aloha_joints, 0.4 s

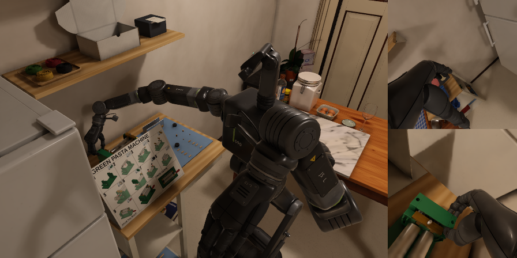R joints 68 73 -82 43 131 -61 -65, 448 -632 134, -4 7 -100, 93 38 -1, 25, tips 14 27 124, 22 67 125, 6 66 124, -10 43 56, -22 42 50. L joints 114 36 -48 63 63 -113 17, 516 322 621, 0 0 -100, -100 0 0, 96, tips 15 12 123, 21 -106 124, 4 -106 125, -13 -107 122, -28 -104 102. Torso joints 361. Base. Camera 746 514 1090, -50 -62 -61, -77 63 -2
[1.986, 0.628, -0.844, 1.093, 1.097, -1.979, 0.293, 1.00, 0.015, 0.012, 0.123, 0.021, -0.106, 0.124, 0.004, -0.106, 0.125, -0.013, -0.107, 0.122, -0.028, -0.104, 0.102, 1.188, 1.268, -1.431, 0.752, 2.291, -1.057, -1.140, 0.26, 0.014, 0.027, 0.124, 0.022, 0.067, 0.125, 0.006, 0.066, 0.124, -0.010, 0.043, 0.056, -0.022, 0.042, 0.050, 0.361, 0.000, 0.000, 0.000]

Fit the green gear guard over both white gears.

[1.986, 0.627, -0.844, 1.092, 1.097, -1.979, 0.293, 1.00, 0.015, 0.012, 0.123, 0.021, -0.106, 0.124, 0.004, -0.106, 0.125, -0.013, -0.107, 0.122, -0.028, -0.104, 0.102, 1.165, 1.253, -1.424, 0.727, 2.308, -1.053, -1.160, 0.11, 0.018, 0.058, 0.112, 0.021, 0.049, 0.119, 0.006, 0.055, 0.120, -0.010, 0.044, 0.056, -0.022, 0.042, 0.050, 0.361, 0.000, 0.000, 0.000]
